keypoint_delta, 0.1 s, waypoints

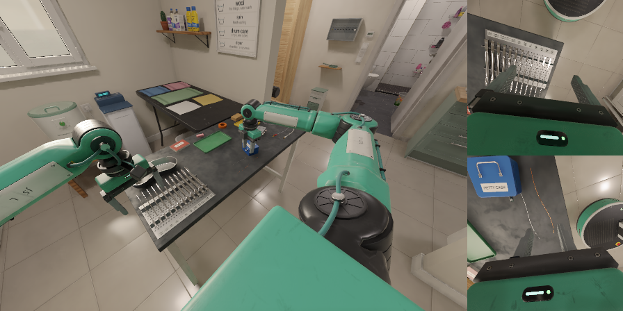R 75 487 638, 0 100 1, 59 1 -81, 46. L -271 397 280, 9 100 1, -64 6 -77, 106. Camera 614, 0 64 76, 100 0 0

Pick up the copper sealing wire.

R550523552516501475483500521 L469526534624499513529457540
